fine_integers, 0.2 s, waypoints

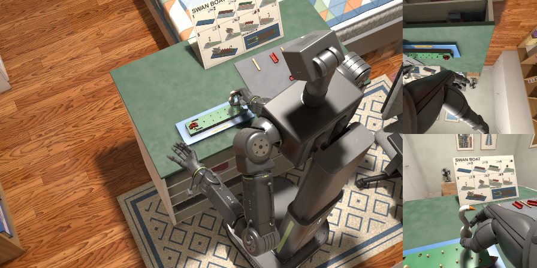R 421 -21 111, 47 49 -73, 72 -69 1, 12, tips 13 22 104, 13 55 105, 6 38 52, -8 35 47, -18 35 43. L 341 346 225, 88 38 28, -46 52 72, 81, tips 13 10 103, 18 -89 104, 3 -90 105, -11 -90 102, -24 -88 86. Base. Camera -337 682 1866, 36 -26 -90, -62 -79 -3
42083,-2107,11114,-24685,-10627,-9734,1155,1299,2245,10385,1310,5507,10493,561,3814,5247,-842,3511,4733,-1809,3478,4266,34069,34598,22526,2957,13349,10696,8060,1267,1041,10328,1773,-8909,10423,334,-8959,10523,-1054,-9009,10211,-2364,-8795,8570,0,0,0

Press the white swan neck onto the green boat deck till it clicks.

43279,4949,11307,-24633,-10638,-9722,0,1387,3282,10109,1463,4389,10180,564,3740,5327,-852,3527,4723,-1778,3480,4252,34091,34605,22531,2969,13339,10697,8060,1263,1028,10332,1776,-8898,10427,334,-8947,10526,-1057,-9014,10208,-2364,-8788,8574,8,4,-3
